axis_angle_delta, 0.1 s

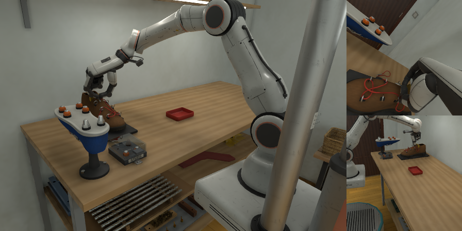R 710 291 123, 18 13 -98, 17 97 16, 0, tips 24 56 154, 27 75 157, 10 63 91, -14 59 82, -31 58 74. Base. Camera -253 597 445, 75 -55 -37, -58 -82 4

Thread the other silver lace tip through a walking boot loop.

position: -0.6 -0.4 -0.2; rotation: -0.15 -0.19 0.97 11.8; thumb: 0.0 0.4 -0.2; index: 0.1 -0.4 -0.2; middle: 0.0 0.0 0.0; ring: 0.0 0.0 0.0; little: 0.0 0.0 0.0
base: 0.0 0.0 0.0
